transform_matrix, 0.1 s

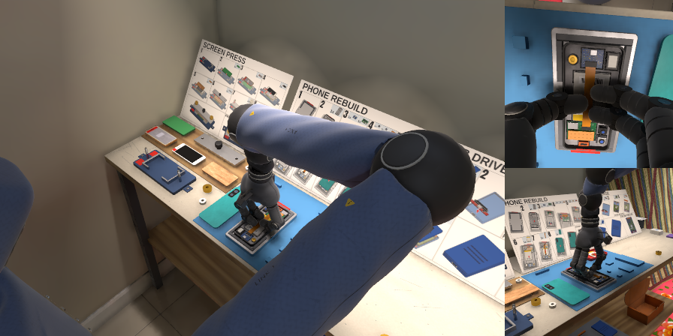R 653 44 22, 0 0 -100, -7 100 0, 1, tips 0 -13 158, 15 11 159, -15 11 159. Camera 146 -472 860, 51 55 -66, 72 -69 -1
matrix: -0.998 -0.069 -0.005 0.653 -0.069 0.998 0.000 0.044 0.005 0.000 -1.000 0.022; gripper: 0.001; thumb: 0.000 -0.013 0.158; index: 0.015 0.011 0.159; middle: -0.015 0.011 0.159

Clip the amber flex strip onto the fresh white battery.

matrix: -0.998 -0.069 -0.004 0.653 -0.069 0.998 0.000 0.045 0.004 0.000 -1.000 0.019; thumb: 0.000 -0.011 0.157; index: 0.015 0.009 0.158; middle: -0.015 0.009 0.158
